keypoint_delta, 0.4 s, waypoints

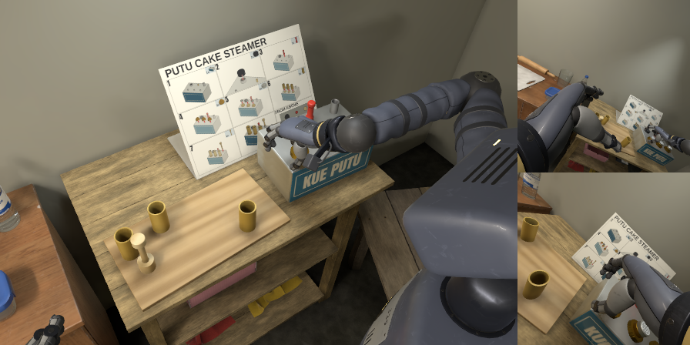R 65 690 667, -21 96 19, -71 -29 64, 55, tips 15 12 125, 24 82 125, 6 82 125, -10 40 66, -22 39 59. L -161 459 147, 37 32 87, 89 15 -43, 96, tips 15 12 123, 21 -106 124, 4 -106 125, -13 -107 122, -28 -104 102. Camera 859, 1 75 66, 100 -2 0

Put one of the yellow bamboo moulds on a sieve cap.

R450526446508499516475501458t500500500i500500500m500500500r500500499l500500500 L500500500500500500500500500
